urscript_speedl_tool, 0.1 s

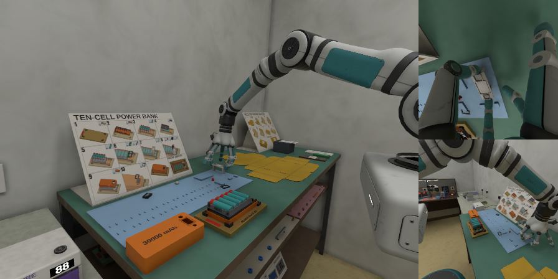R 60 267 916, -11 98 -13, 92 6 -38, 64, tips 0 -39 147, 107 -35 134, 22 30 146, -24 35 147, -107 -35 134. Base. Camera 305, 1 16 99, 100 -3 0

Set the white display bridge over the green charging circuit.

speedl(in_tool([0.000, 0.000, 0.000, 0.00, 0.00, 0.00]), a=5)
rq_move(176)
set_thumb([0.000, 0.000, 0.000])
set_index([0.012, -0.007, -0.002])
set_middle([0.000, 0.000, 0.000])
set_ring([0.000, 0.000, 0.000])
set_little([0.041, 0.019, 0.025])
set_base([0.000, 0.000, 0.00])
